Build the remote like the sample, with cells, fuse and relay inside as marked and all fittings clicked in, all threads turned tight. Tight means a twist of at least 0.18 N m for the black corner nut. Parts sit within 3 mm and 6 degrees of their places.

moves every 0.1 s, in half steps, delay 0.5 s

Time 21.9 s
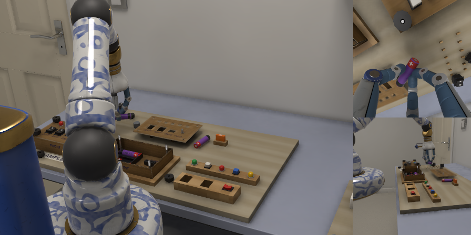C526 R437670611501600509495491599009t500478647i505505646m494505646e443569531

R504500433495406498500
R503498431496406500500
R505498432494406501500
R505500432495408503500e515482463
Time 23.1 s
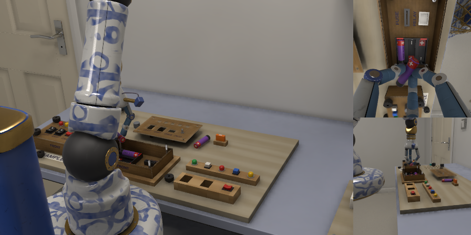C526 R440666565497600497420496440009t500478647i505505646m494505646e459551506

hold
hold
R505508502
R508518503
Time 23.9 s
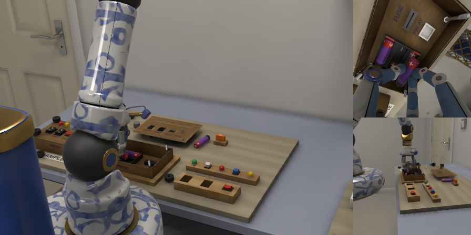C526 R441675556496600494452493413009t500478647i505505646m494505646e463553508

R500508500
hold
hold
Rt500497499i503501500m498499501
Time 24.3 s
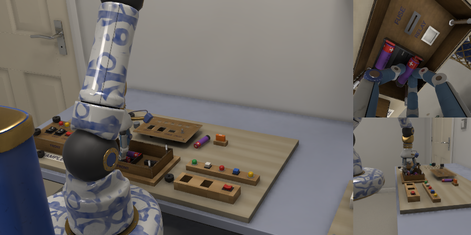C526 R442679557497600495452494412009t500478647i505505646m494505646e464555510

hold
Rt500497499i503501500m497499501
Rt500496499i501500500m496498500
Rt500496501i500499500m495497500
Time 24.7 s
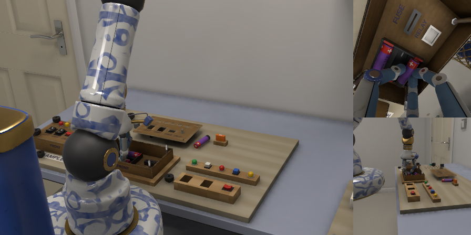C526 R442681556496600494452493412009t500478647i505506646m494505646e464556512

Rt500498501i498498500
Rm496497500
Ri498498500
Rm499496500
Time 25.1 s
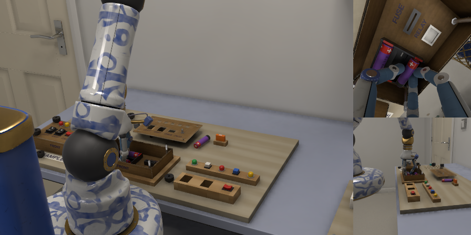C526 R442681556496600494452493412014t500475646i508507646m493506647e464556512

Ri498498499m501495500
hold
Ri499499499m501496500
R501498502i500499499m501497500
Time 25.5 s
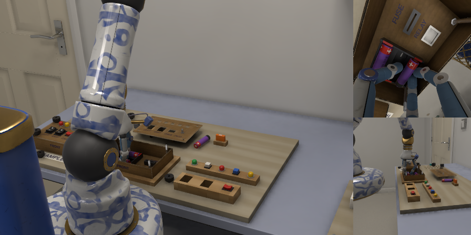C526 R442681556496600494452493412017t500472647i507507647m491506646e464556512

R501482502i500499500m500499500
R506464504500504500500t500499500i501500500m499501499
R523450510502520499500t500498500i504502501m496503500
R546446519503538501500t500494500i513507500m487508500
R570464531504558503500t500496500i514507500m488508500
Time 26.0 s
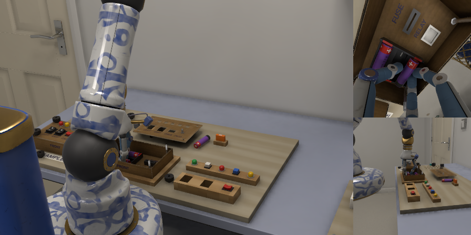C526 R442681556496600494452493412015t500472647i506506647m491505647e464556512

R589486542503574505500t500499500
R598498546503580505500t500503499i506503500
R600500545503582505500t500504499i503501500m498501500
R599500544501582506500t500505500
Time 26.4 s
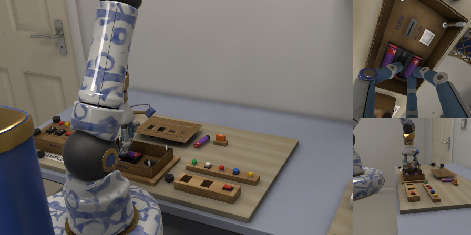C526 R446673558496600496443494418019t500471647i509507647m489506647e464553507

R597500544502582508500t500504500
R597500544500582509500t500503500
R599500544501580511500
R596502543499578512500
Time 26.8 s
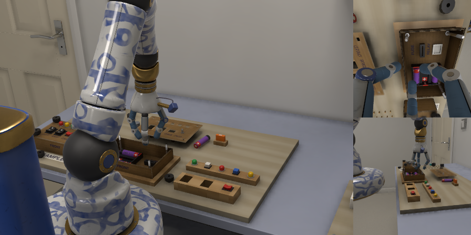C526 R465670567491600501409492460037t500469647i521513647m479513646e469553504

R588508540499572512500
R559524528499548507500
R530538514500524504500
R510528506501510502500
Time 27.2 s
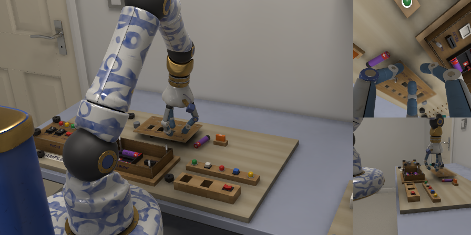C526 R486670577487599507403486521035t500474646i522513647m478513646e477559508

R503510501
hold
hold
R499518503
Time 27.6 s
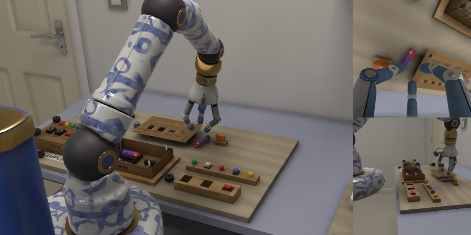C526 R502673585484598512423480561035t500474646i522513647m478513646e484567513

R499536503500498500500
R501538502
R502528499
R499514498
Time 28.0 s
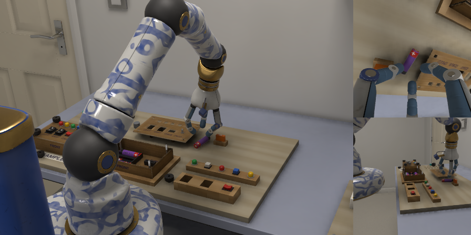C526 R503676585484598513425479563035t500474646i522513647m478513646e486569515

hold
hold
hold
Rt500505500i496497500m504498500
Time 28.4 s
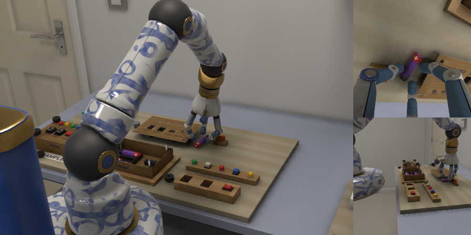C526 R503683586483598513425479562035t500474646i522513647m478513646e488572517

hold
Rt500505500i496497500m504498500
Rt500505500i496498500m504497500
Rt500504500i496498500m504497500
Rt500499500i495497500m504497500
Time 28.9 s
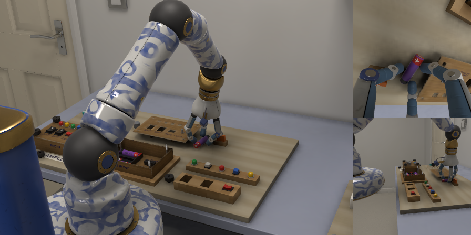C526 R503684586484598513425479562035t500474646i522513647m478513646e488573517

Ri495497500m505497500
Ri495496499m505496499
Ri494496499m506496499
Rm505496499
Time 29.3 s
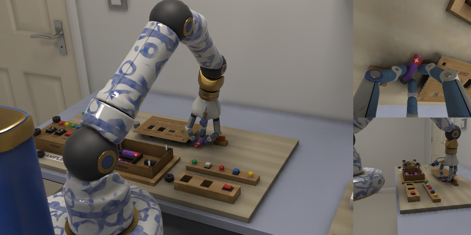C526 R503684586484598513425479562024t500480647i517510647m482510647e488573517

Ri495497500m505497500
Ri495496500m505496500
Ri495496499m506496499
Ri494495499m506495499
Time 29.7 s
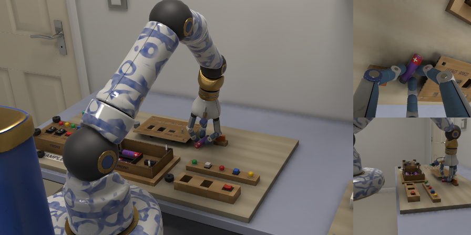C526 R503684586484598513425479562020t500478647i513508647m486509647e488573517

Rt500505498i495495496m505496496
R502502499t500508497i491493494m508493494
Rt500511495i488492491m511492491
Rt500511496
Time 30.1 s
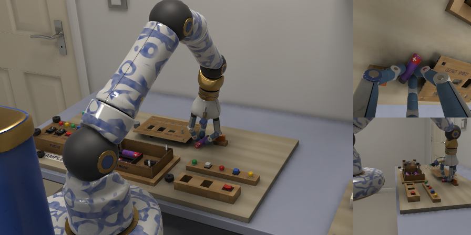C526 R503684586484598513425479562015t500478647i509507648m490507648e488573517

hold
Ri490492493m510493494
R500494500
R500484500
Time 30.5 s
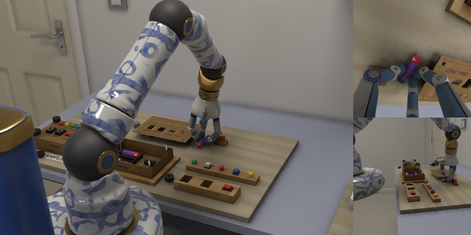C526 R503684586483598513425479562010t500478647i506505647m494505647e488573517

R500480500
hold
hold
hold
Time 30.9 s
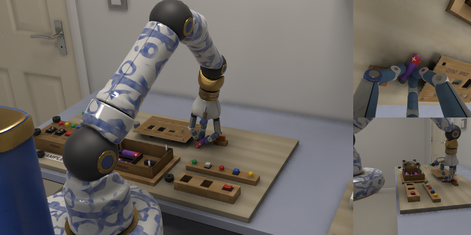C526 R503684586484598513425479562009t500478647i506505646m494505646e488573517

R495472498498504501500
R484446495497512499500
R456444484493530499500
R429458476489548501500
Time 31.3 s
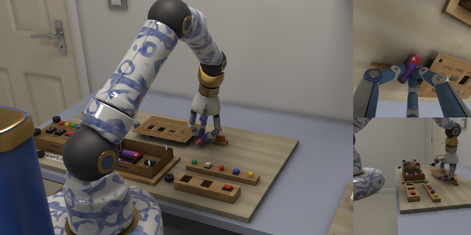C526 R503681586484598513425479562009t500478647i506505646m494505646e487572516

R410476470485560501500
R402492467484568499500
R399498466486570498500
R398500465486570498500
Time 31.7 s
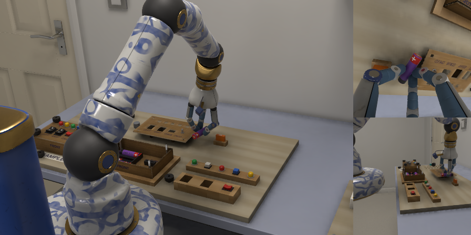C526 R500674585485598513430480568009t500478647i506505646m494505646e485568515

R398500465487572497500
R399498466489572497500
R401498465489570497500
R409502468491566496500
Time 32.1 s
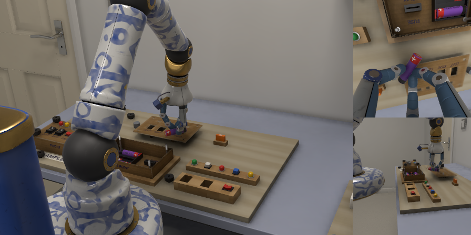C526 R481669578490599509468489594009t500478647i506505646m494505646e469557512

R437518478494546496500
R465532489497526499500
R487524496498512501500
hold
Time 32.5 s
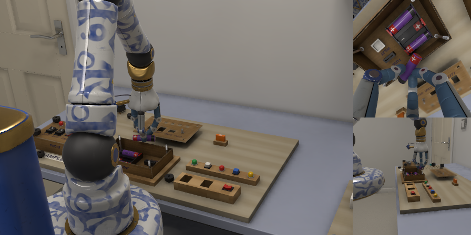C526 R459669570496600504521497598009t500478647i506505646m494505646e452552509

hold
R500500500
R500502500
R500508500
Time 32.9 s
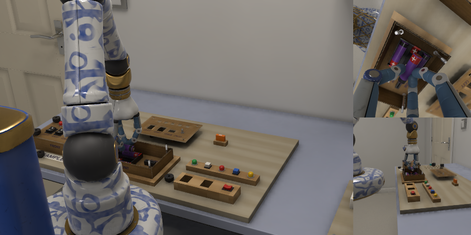C526 R447674565500600501549500587009t500478647i506505646m494505646e443551509

R501516502
R501520502499498498500
R500518500
R500514500500500500500
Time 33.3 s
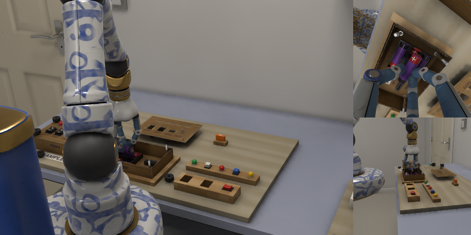C526 R447674565499600501550500587009t500478647i506505646m494505646e443551510

R500514500
hold
R500502500
hold
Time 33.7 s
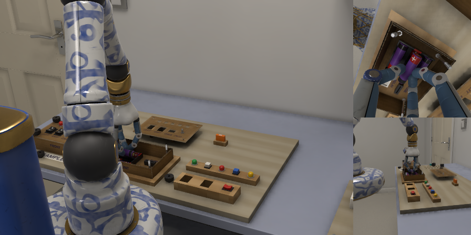C526 R447678566500600500549500587009t500478647i506505646m494505646e443553512

hold
Rt500497499i503500500m497500500
hold
Rt500497499
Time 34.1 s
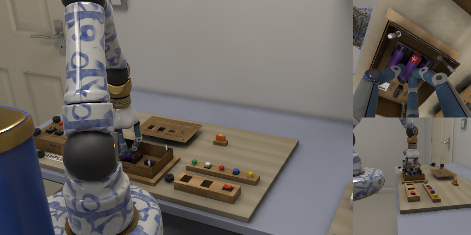C526 R447680566500600500549500587009t500478647i506505646m494505646e443554514

Rt500495500i503501500m497501500
Rt500498501i503501500m497501500
Ri503502500m497502500
Rt500501500m497502500
Ri503502500m497502500
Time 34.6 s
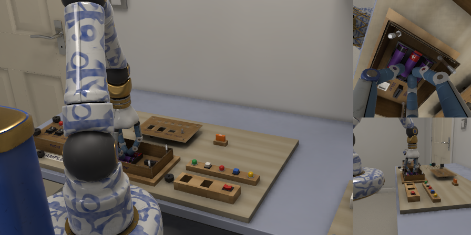C526 R447680566500600500549500587012t500476646i508505646m492505646e443554514

Ri503502501m497502501
Ri503502501
hold
Ri501501500
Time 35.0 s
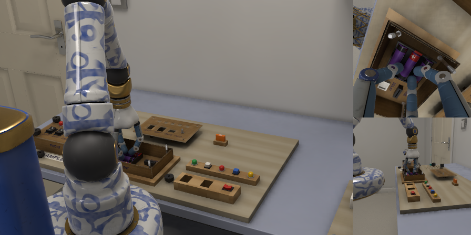C526 R447680566500600500549500587019t500473647i511506646m489506646e443554514

R500496500
R500480500
R500460500
R499448498
R500444500
R500448500
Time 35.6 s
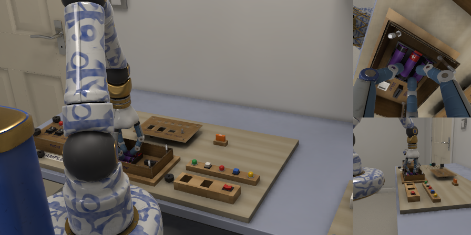C526 R447680566500600500549500587023t500474646i514508647m486508647e443554514

R502458499
R500478500
R500494500
hold
